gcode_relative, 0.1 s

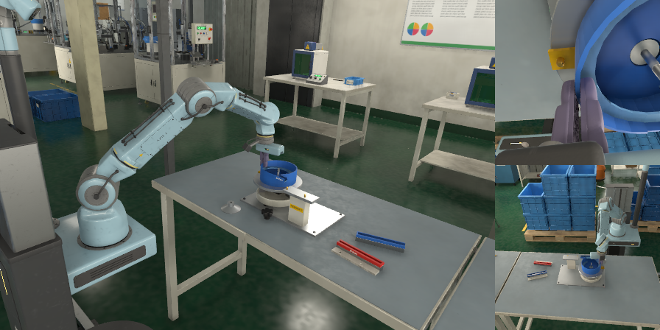R 640 -169 147, 0 -1 -100, 13 -99 1, 3. Base. Camera -348 -995 661, 68 63 -38, 69 -72 4

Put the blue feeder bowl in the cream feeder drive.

G91 G1 X0.0 Y0.0 Z0.0 A0.0 B0.0 C0.0 S0.5
